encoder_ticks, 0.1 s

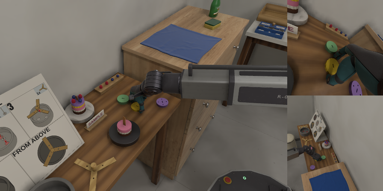R joints -3 79 129 -32 -56 60, 735 -31 814, 0 0 -100, 72 -69 0, 65, tips 15 8 122, 23 88 123, 6 88 123, -8 31 78, -18 32 70. Torso joints 635. Base. Camera 486 648 1495, 23 -72 -65, -94 -33 3
2011,2942,129,1684,1410,2730,65,15,8,122,23,88,123,6,88,123,-8,31,78,-18,32,70,635,0,0,2048

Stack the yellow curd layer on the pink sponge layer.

2011,2940,129,1682,1412,2732,65,15,7,123,23,86,123,6,86,123,-9,31,77,-17,33,70,635,0,0,2048
